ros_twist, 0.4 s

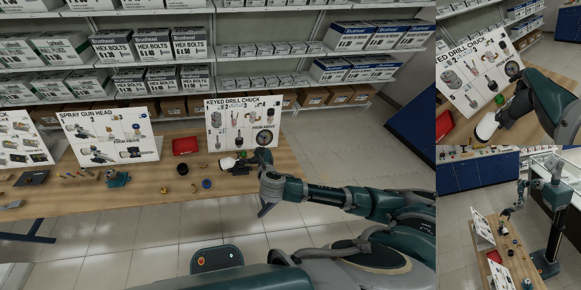R 459 -204 185, 66 39 -64, 51 -86 0, 59, tips 15 -4 124, 15 96 125, 6 43 75, -10 41 66, -21 39 60. Base. Head -8 52. Camera 126 -16 710, 61 -8 -79, -14 -99 0

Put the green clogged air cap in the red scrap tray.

twist: {linear: {x: 0.036, y: 0.021, z: -0.037}, angular: {x: 0.00, y: 0.00, z: 0.00}}
gripper: {position: 0.028}
thumb: {thumb_x: 0.000, thumb_y: 0.036, thumb_z: 0.001}
index: {index_x: 0.000, index_y: -0.040, index_z: 0.001}
middle: {middle_x: 0.000, middle_y: 0.000, middle_z: 0.000}
ring: {ring_x: 0.000, ring_y: 0.000, ring_z: 0.000}
little: {little_x: 0.000, little_y: 0.000, little_z: 0.000}
cmd_vel: {linear: {x: 0.000, y: 0.000}, angular: {z: 0.000}}
head: {pan: 0.00, tilt: 0.00}
